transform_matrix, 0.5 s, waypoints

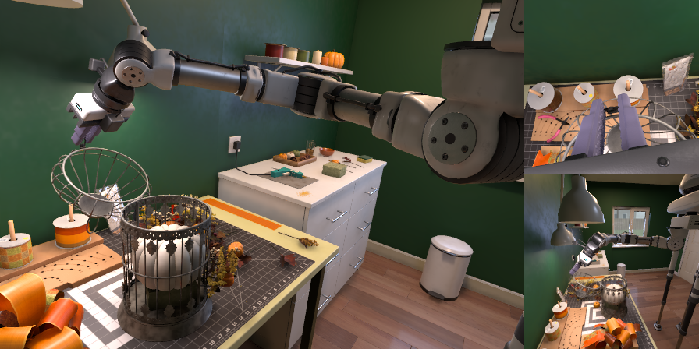R 907 249 331, 65 22 -73, 32 -95 1, 15. Camera 160 476 497, 65 -70 -29, -71 -70 10
matrix: 0.685 0.323 0.653 0.907 0.241 -0.946 0.216 0.249 0.688 0.010 -0.726 0.331; gripper: 0.015

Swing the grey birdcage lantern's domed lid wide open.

matrix: 0.670 0.322 0.669 0.928 0.239 -0.947 0.217 0.256 0.703 0.015 -0.711 0.283; gripper: 0.013
